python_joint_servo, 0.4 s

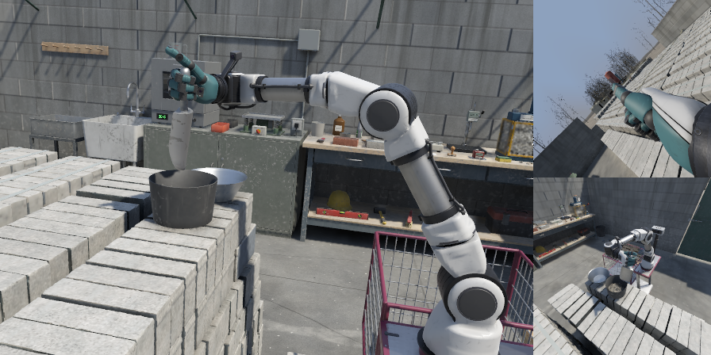R joints 92 26 -15 69 97 93 -12, 390 -704 1430, 91 40 -7, 41 -90 12, 0, tips 70 93 80, 22 42 63, 6 40 54, -12 41 48. Camera 1179 -399 1481, -95 -17 -26, -20 98 7
arm.servo_j([1.601, 0.453, -0.266, 1.201, 1.700, 1.628, -0.209])
arm.gripper.move(0.000)
arm.move_thumb(0.070, 0.093, 0.080)
arm.move_index(0.022, 0.042, 0.063)
arm.move_middle(0.006, 0.040, 0.054)
arm.move_ring(-0.012, 0.041, 0.048)

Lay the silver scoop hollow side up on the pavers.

arm.servo_j([1.616, 0.460, -0.302, 1.204, 1.716, 1.473, 0.055])
arm.move_thumb(0.064, 0.096, 0.079)
arm.move_index(0.022, 0.043, 0.060)
arm.move_middle(0.005, 0.043, 0.054)
arm.move_ring(-0.012, 0.043, 0.047)
